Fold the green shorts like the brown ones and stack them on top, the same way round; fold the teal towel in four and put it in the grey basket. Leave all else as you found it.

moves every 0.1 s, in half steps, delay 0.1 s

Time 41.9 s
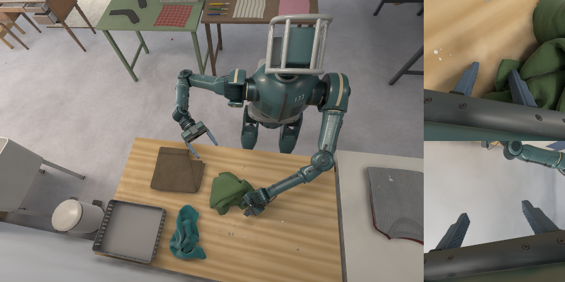C563 R471715342556521420581503558090e440725458 L512808293467594488445492583052e595730329

hold
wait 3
L500502500
L500504500500500500491
hold
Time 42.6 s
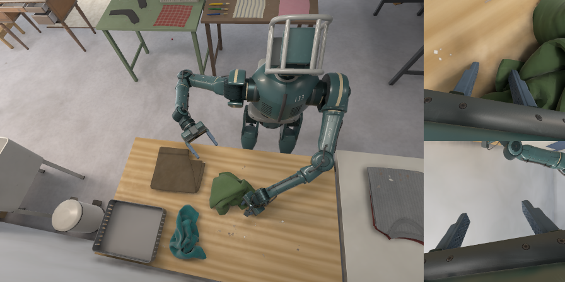C563 R471715342556521420581503558090e440725458 L512808293467593488445491583052e595731329

hold
L497504503
L497506503500500500493
hold
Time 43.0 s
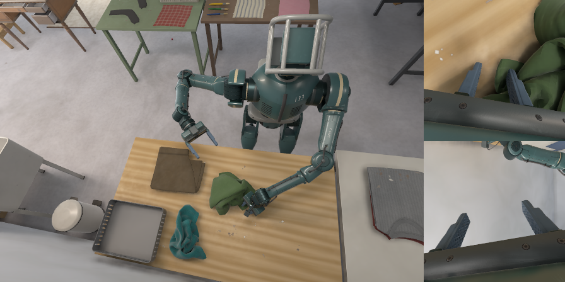C563 R471715342556521420581503558090e440725458 L512808293467594487445492583043e595731329

L497504503500502500492
hold
L501504499501500499493
hold
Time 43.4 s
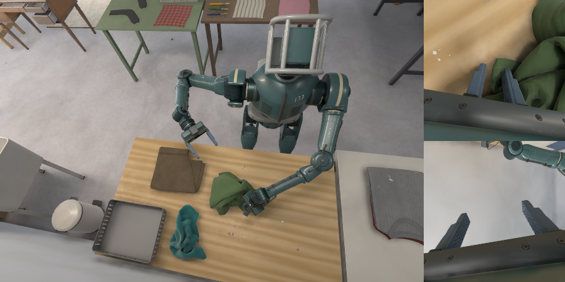C563 R471715342556521420581503558090e440725458 L512808294467593488446492584025e595731329

L503506497500500500493
hold
L503506497499500499494
hold
